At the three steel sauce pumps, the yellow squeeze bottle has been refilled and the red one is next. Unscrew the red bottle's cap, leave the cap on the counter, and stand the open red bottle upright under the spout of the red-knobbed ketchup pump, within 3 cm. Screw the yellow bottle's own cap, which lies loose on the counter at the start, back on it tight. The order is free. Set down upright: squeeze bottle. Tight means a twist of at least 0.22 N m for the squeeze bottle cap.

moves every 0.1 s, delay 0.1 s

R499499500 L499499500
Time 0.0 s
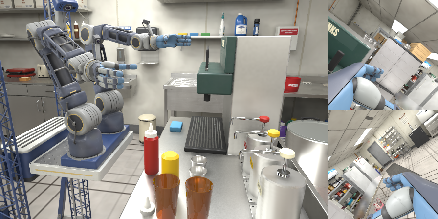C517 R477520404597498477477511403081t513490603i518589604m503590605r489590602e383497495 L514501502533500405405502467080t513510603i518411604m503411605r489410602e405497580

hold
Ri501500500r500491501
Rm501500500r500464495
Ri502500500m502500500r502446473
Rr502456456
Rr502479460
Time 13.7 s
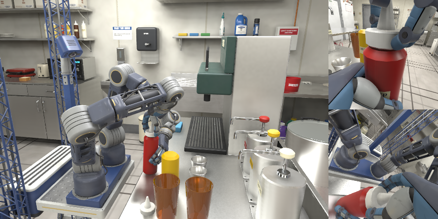C517 R488591477501600501427500568042t513510604i520564605m505565605r492536547e438566431 L485618475427559466457499590053t514494606i517425608m504430605r489428602e450543540

R499496500498491500500e503491511
R499495500e500492509 Lt498470496r500499500
R499494500e498493508
Re498496504
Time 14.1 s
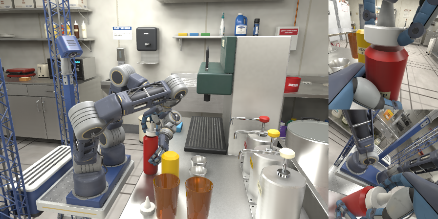C517 R488589477501600500419500558042t512510604i520564605m505565605r492536547e438563434 L484618475427560467459499591053t512494605i518425608m504430605r489427602e450544540

R499498500500500500500 Lm500515497r500502500
hold
hold
R498498497500502500500
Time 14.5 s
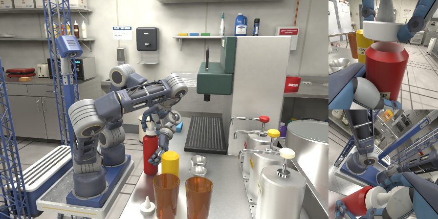C517 R488589477501600500419500558042t512510604i520564605m505565605r492536547e438562435 L485618475427560467459500591053t511494605i518425608m504430606r489427602e450543540

R497497492500504500500 L499499501t501470496r501500500
R495496484500506500500
R494496477499509500500 L499498501
R492499472499514500500 L501496501500499500500r500502500
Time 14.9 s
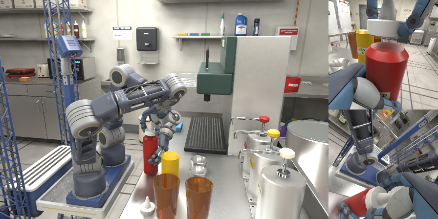C517 R487588471501600500423500564042t512510604i520564605m505565605r492536547e434563432 L484618475427560467459500591053t511494605i518425608m504430606r490427602e450543540

R492503470500517500500 L503493501500497500500
R492509470500517500500 L508487502500494500500
R493515473500517499500i497480495m500479493 L514483504500490500500t504470496
R494521477500518499500e474504493 L524479507500487500500
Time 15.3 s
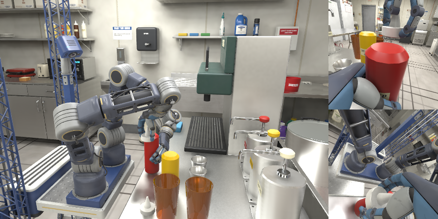C517 R484591459501600500441500580042t512510604i520564605m505565605r492536547e423565428 L487615476429560462453499588053t510494605i518425608m503430606r489427602e448542543

R494525479500519500500 L532478510499485500500
R495528481499518500500 L537480511500484499500
R495531483499518500500 L539482512500483499500t504470496r500501500
R495533485500518499500 L540484512500483500500
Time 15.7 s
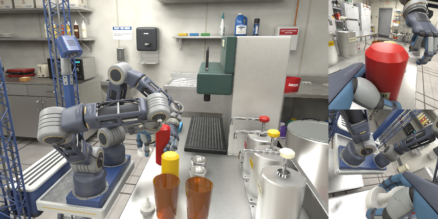C517 R482602449501600499465501594042t512510604i520564605m505565605r492536547e413567425 L502607479440560448434500575053t511494605i518425608m503430606r489427602e447542546

R496534485500518499500 L540485512500483500500
R496534486500517499500 L539486510500483500500
R496535487500517500500 L538487510500482500500
R496533489500516500500 L537490510500482499500
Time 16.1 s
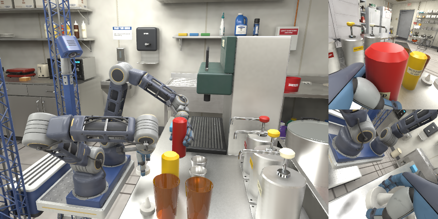C517 R481617443501600499491501600042t512510604i520564605m505565605r492536547e404571423 L520601483455560434417499556053t512494605i518425608m503430606r489427602e448542546

R497530491500515499500 L535493509500482499500
R498525494500512499500 L534496507500482500500
R498521496499510500500e493501501 L533498506500482500500
R499515498499507500500e496499502 L533502504500482500500
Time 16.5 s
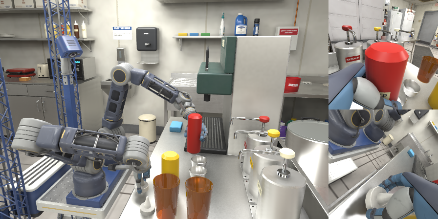C517 R480630439501600499511501599042t512510604i520564605m505565605r492536547e399573422 L536599486474560424405499532053t512494605i518425608m503430606r489427602e451543545

R499510500500505500500 L532506502500482500500
R499505500500503499500 L532510500500482499500t505470496i499510500r499501500e510505485
R499502500 L531512498500482499500
L531516496501482500500
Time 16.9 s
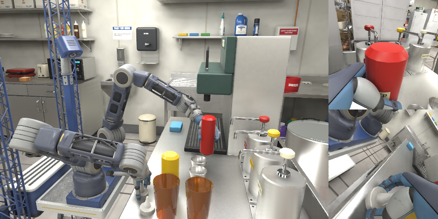C517 R480634439502600498518501598042t512510604i520564605m505565605r492536547e398573422 L551603487495559420400499506052t513493606i517427608m503430606r489427602e455545539

R499500501500500500500 L531518495501482500500
L528519493500483499500
L524518493500483499500
L518516494500485500500
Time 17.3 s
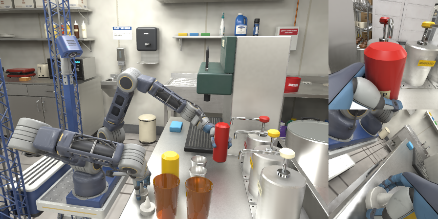C517 R480634439502600498518501598042t512510604i519564605m505565605r492536547e398573422 L565612484516560421402500480051t514493606i516428607m503430606r488427602e461550531

L513512496500487500500t502471496i501506501m500516497
L508508498500489500500
L504505498500492500500
L502502499500495500500
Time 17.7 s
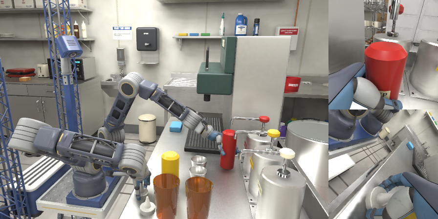C517 R480634439502600498518501598042t512510604i519564605m505565605r492536547e398573422 L571617483530560426407499462052t513493606i517425608m503430606r488427602e462553523

L501500500500496500500t501471496i500509501m501515497r500500501
hold
hold
Lt501470496i500509501m500513498r501504499
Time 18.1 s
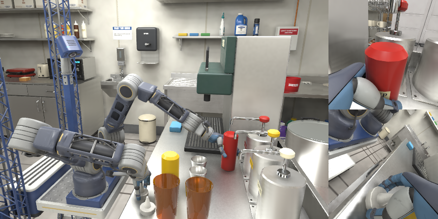C517 R480634439502600498518501598042t512510604i519564605m505565605r492536547e398573422 L572618482533560427409499458053t513493605i517424608m503430606r488427603e462554521

hold
Rt503530493i498485497m500484495 L499499501t501477498i500508501m500511499r501502500
Rt501511499i499495499m500494499 Lt501492500i500503500m500504500r500500501
Rt500499500i500501500m500501500 Lt500501500i500499500m500499500r499498501
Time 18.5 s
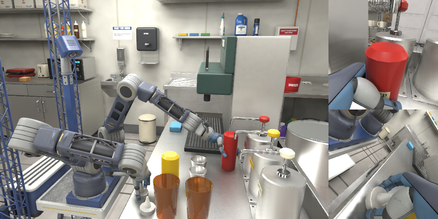C517 R480634439502600498518501598042t512510604i519564605m505565605r492536547e398573422 L572618482533560427409499458054t512494605i517423608m503430606r489428603e462554521

Rt500497500i500503500m500503500 Lt501502501i500498500m500497500r499496500
Rt500496499i500505500m500505500
Rt500489499i500514500m500513499r500499504 Lr500498500
Rt500492500i500511500m500510500 Lt501496500
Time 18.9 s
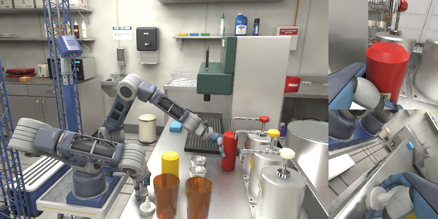C517 R480635439502600498518501598051t512506604i519569605m505569606r492536547e398573422 L572618482533560427409499458064t512501605i517420607m503427606r488424603e462554521

Rt500497501i500506500m500506500r500499504 Lt501494501
Rt501499501i500503500m500503500r500499504 L499499502t501502500i499500500m500488499r500489500
R500496501r500499504 L496498506t501508499i500495499m500483499r501489500
R500492500500500499500r500499504 L493496512500501500500t502509498i500492498r501490499
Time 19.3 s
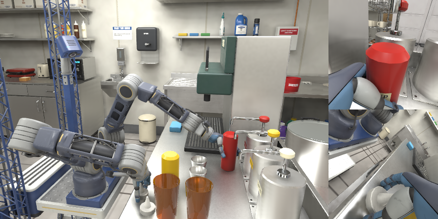C517 R480634439502600498518501598067t512499605i520579605m505578605r492535552e398573422 L572618483533560427409499458070t512503605i517419607m503421606r488418604e461553521

R501485499500499498500 L485493520500503500500t501508497i501491497r501495499
R503480497500497496500 L476491526500504500500t500504499i501495499
R506475493499496494500 L465492524500507500500r500498499e477483525
R509472487499496493500 L458494516500511500500e475484527
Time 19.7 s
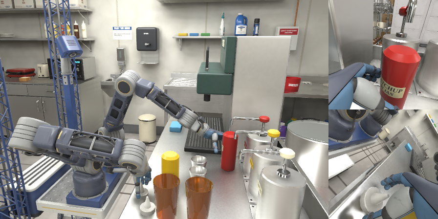C517 R481629438505600499516501599068t513498605i520580605m505579605r492534555e398572423 L566616490531560426408499461080t513511603i518411604m503410605r489411603e457549528

R508475481500495492500 L458495503500514500500e480487526
R505481476500494491500 L463496491500516500500
R501489472499494490500 L469497481500517500500i500498499
R498496471499495491500 L474497477499518500500
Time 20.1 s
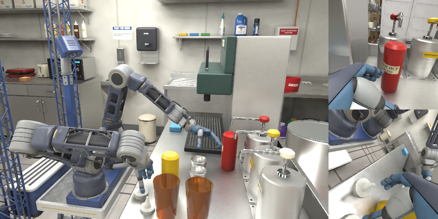C517 R485618429519598499508500600068t513498605i520580605m505579605r492534556e398576419 L547614490514560421402500483080t513511603i518413605m503410605r489410602e448543539

R497499475499496493500 L478496474499518500500
R498498482499497495500 L482496472500518500500
R499497490500498496500 L484497471500518500500
R499497496500499498500 L485497472499518500500
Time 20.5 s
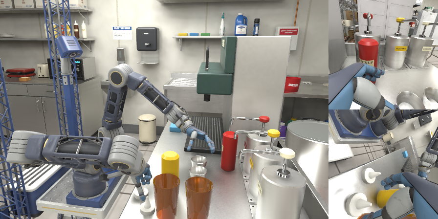C517 R485618419528596499502500600068t513498605i520580605m505579605r492534556e397581416 L538612479492559420400500509080t513511603i518415605m503410605r489410602e450544537

R499498499 L487497472499518500500
L488497472500518500500
L488498473500518500500
L488498475499518500500e512509483
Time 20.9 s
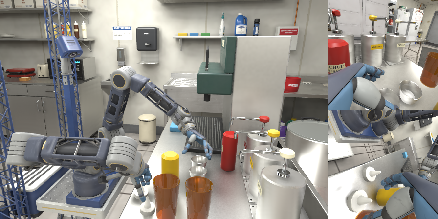C517 R485617418529596500501500600068t513498605i520580605m505579605r492534556e397581416 L532612466471559425407499535080t513511603i518415605m503410605r489410602e455547532

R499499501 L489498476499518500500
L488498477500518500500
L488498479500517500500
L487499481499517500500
